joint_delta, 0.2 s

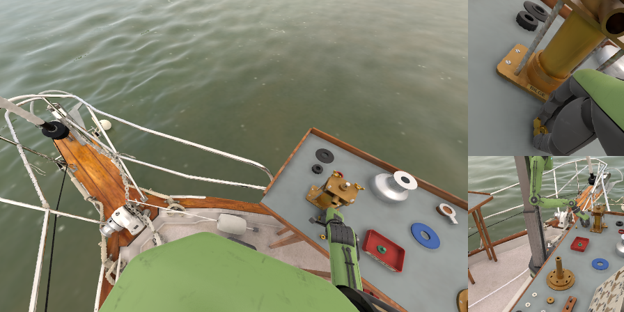R joints -16 20 103 -54 34, 392 -302 16, 0 0 -100, 93 -38 0, 9, tips 15 34 124, 24 59 126, 6 57 126, -10 41 64. Torso joints 920. Base. Camera 116 24 772, 52 19 -83, 34 -94 0

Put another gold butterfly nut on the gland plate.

R494511535469522491t500507498i499495499m500495498r500500497 B500500500
